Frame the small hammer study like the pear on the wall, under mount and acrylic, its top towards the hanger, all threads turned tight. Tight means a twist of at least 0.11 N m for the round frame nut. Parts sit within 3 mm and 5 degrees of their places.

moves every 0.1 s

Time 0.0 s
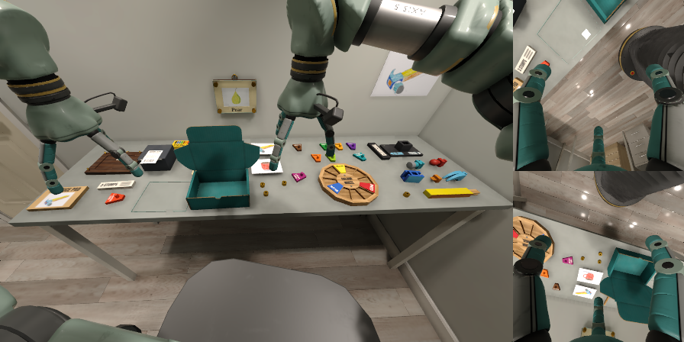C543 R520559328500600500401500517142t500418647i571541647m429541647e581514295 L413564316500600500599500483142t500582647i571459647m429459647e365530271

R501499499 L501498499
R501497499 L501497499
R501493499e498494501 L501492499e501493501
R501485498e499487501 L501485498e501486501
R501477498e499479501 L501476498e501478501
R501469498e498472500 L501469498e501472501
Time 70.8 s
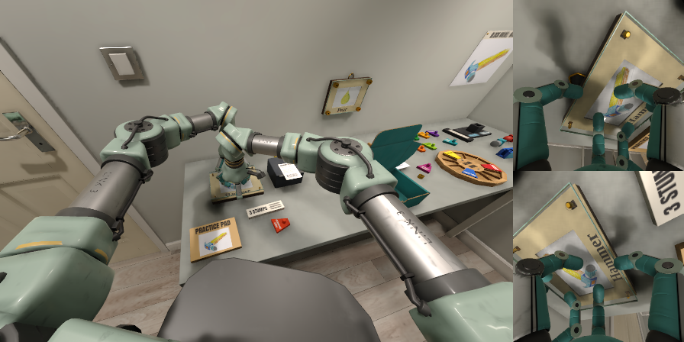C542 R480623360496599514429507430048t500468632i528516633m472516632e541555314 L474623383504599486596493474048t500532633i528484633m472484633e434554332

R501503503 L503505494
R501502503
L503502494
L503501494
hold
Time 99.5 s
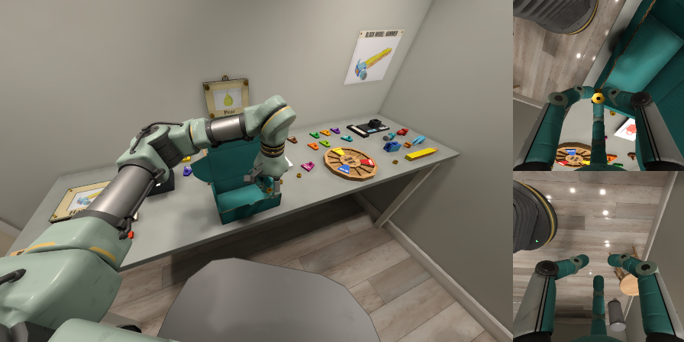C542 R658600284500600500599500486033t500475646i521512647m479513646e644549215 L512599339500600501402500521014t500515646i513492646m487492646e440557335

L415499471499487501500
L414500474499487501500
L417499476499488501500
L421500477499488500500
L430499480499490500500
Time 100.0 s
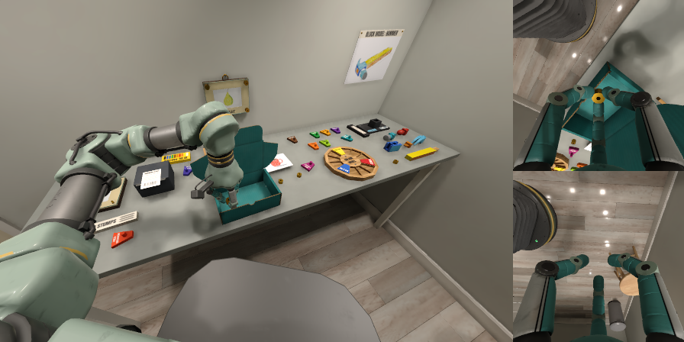C543 R656600287500600500599500488033t500475646i521512647m479513646e644550218 L475600327500600501400500500014t500515646i513492646m487492646e407560324

L440499483500491500500i491507495
L454499487
L466499490500495501500
L479499493
hold
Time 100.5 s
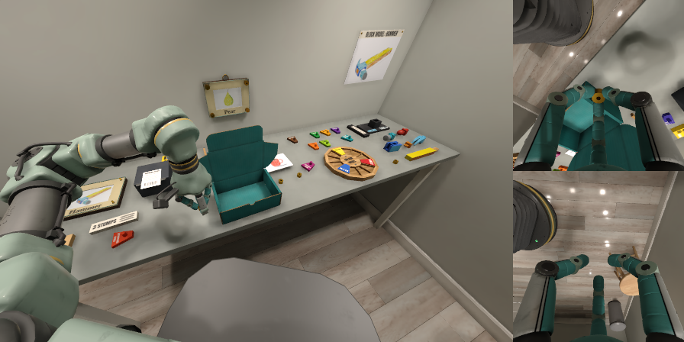C543 R656600287500600500599500488033t500475646i521512647m479513646e644550218 L459600323500600501400500492014t500515646i514493646m487493646e391560314

hold
hold
hold
hold
B500507506
B501518517
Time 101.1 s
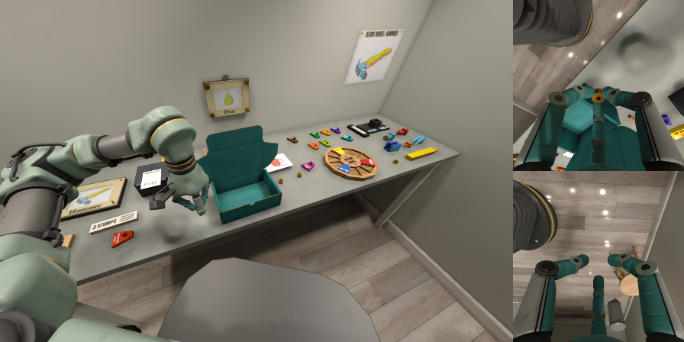C543 R656600287500600500599500488033t500475646i521512647m479513646e644550218 L457600322500600500400500491014t500515646i514493646m487492646e389560313

B502532531
L493501501 B502544543
B501556554
L497500500500500499500t500493497m509507495 B501564561
B501568566
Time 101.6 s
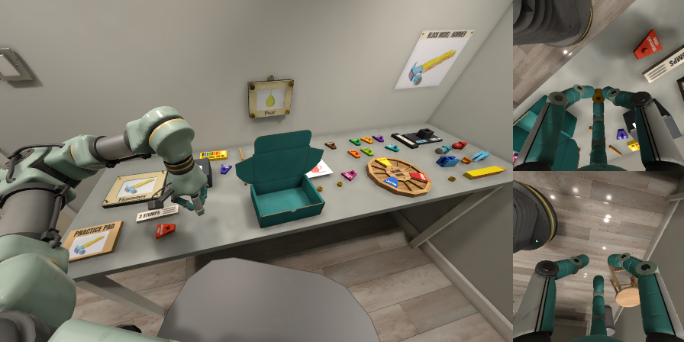C542 R654603290500600500599500488033t500475646i521512647m479513646e639553225 L455603326499600500400499491014t500515646i514493646m487492646e382563314

B501569568
L501498498 B500569567
B500565563
B501559557
B501549548
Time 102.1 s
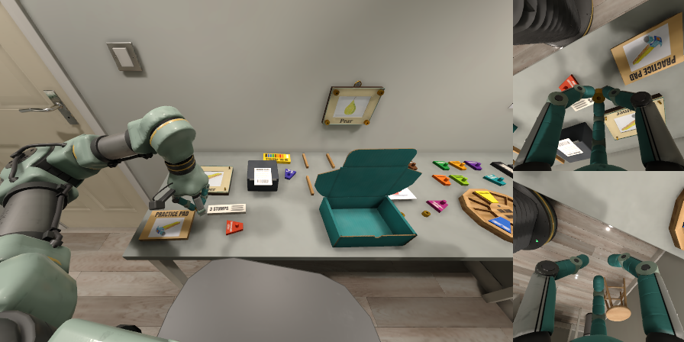C542 R654600286500600500599500487033t500475646i521512647m479513646e639550220 L454600323500600500400500492014t500515646i514493646m487493646e383559313

B501538537
B501524524
hold
hold
hold
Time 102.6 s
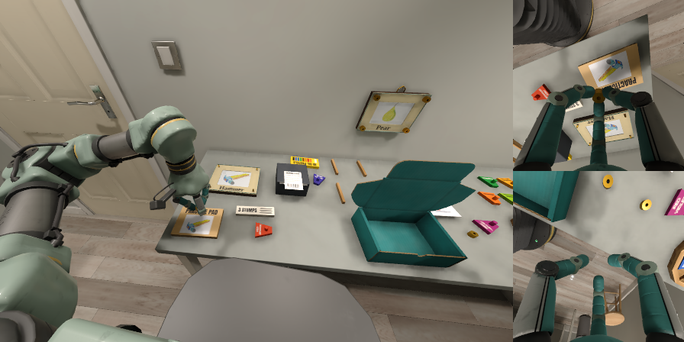C542 R654602289500600500599500488033t500475646i521512647m479513646e643553219 L455603324501600500400501491014t500515646i514493646m487493646e389562316

hold
hold
hold
hold
hold
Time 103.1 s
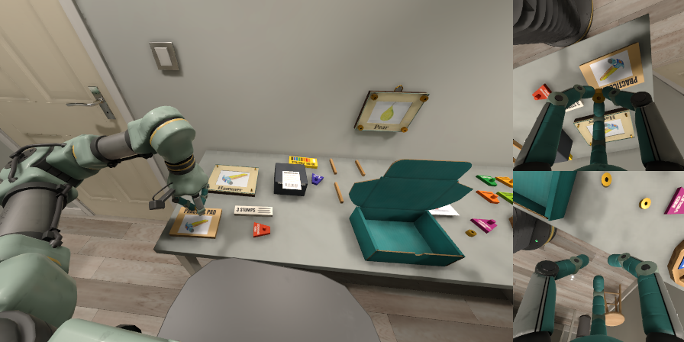C542 R653602289500600500599500488033t500475646i521512647m479513646e641553220 L454603325500600500400500491014t500515646i514493646m487493646e387562316

hold
hold
hold
hold
R501498505
R504498511500499500500
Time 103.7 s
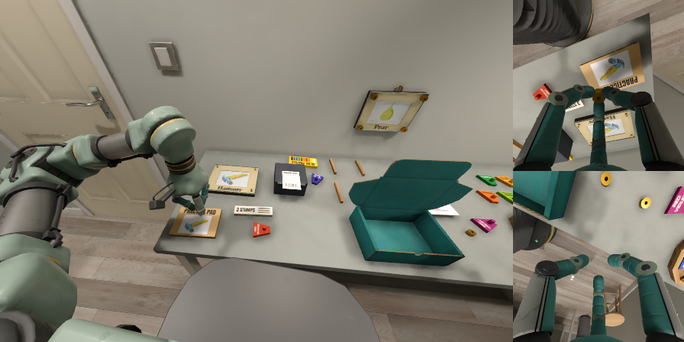C542 R656601286500600500599500487033t500475646i521512647m479513646e643551217 L457601324500600500400500492014t500515646i514493646m487493646e390561316

R509498521
R513497529500498500500
R517497539500497499500
R521497547500497499500
R524500554500496499500
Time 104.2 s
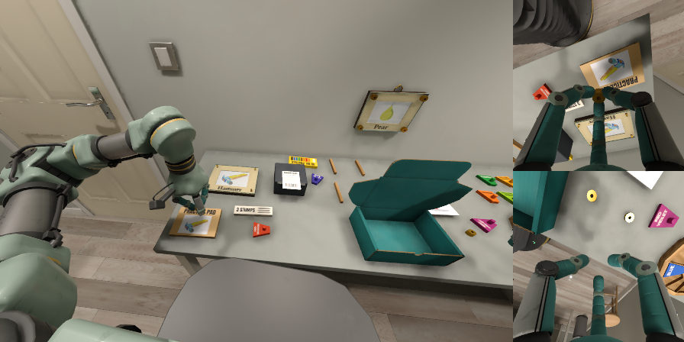C542 R661601297500600500599500489033t500475646i521512647m479513646e642545229 L457601324500600500400500492014t500515646i514493646m487493646e390561316

R525506557
R523517552501496499500
R518528542501497499500
R511535526
R506536513
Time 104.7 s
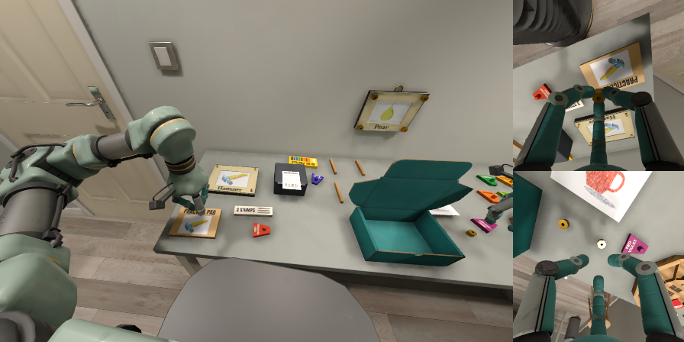C542 R670607314500600499600500493033t500475646i521512647m479513646e638543252 L457601324500600500400500492014t500515646i514493646m487493646e390561316

R502530504501499500500
R500523500
R499514499
hold
hold
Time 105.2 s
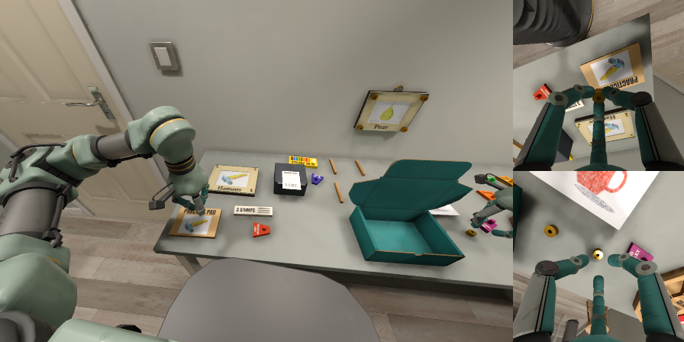C542 R671617317500600500600500494033t500475646i521512647m479513646e637548255 L457601324500600500400500492014t500515646i514493646m487493646e390561316

hold
hold
R498504499
R498511499
R498519499
R498522499
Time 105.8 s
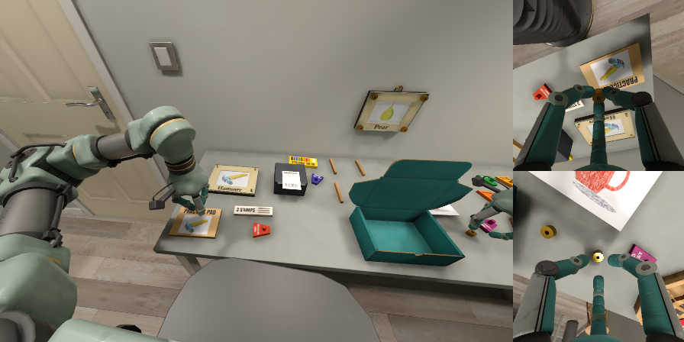C542 R671620317500600500600500494033t500475646i521512647m479513646e637549255 L457601324500600500400500492014t500515646i514493646m487493646e390561316

R499522499
R499519499
R499512499
R498506499
hold
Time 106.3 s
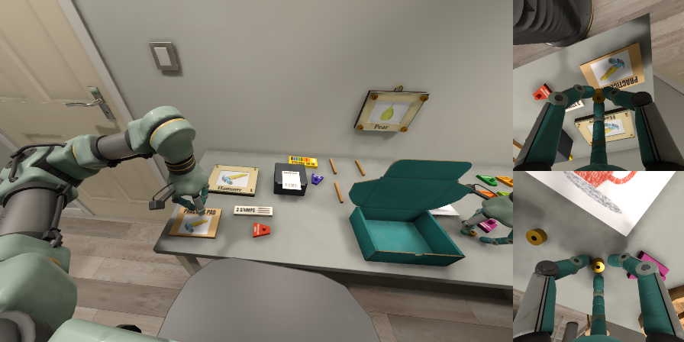C542 R671627317500600500600500494033t500475646i521512647m479513646e637553256 L457601324500600500400500492014t500515646i514493646m487493646e390561316

hold
hold
Rt500504500i496498500m503498500 Li491507494m509506495
Rt500511500i490494500m510494500
Rt500511500i489494500
Rt500501500i497499499m502499499
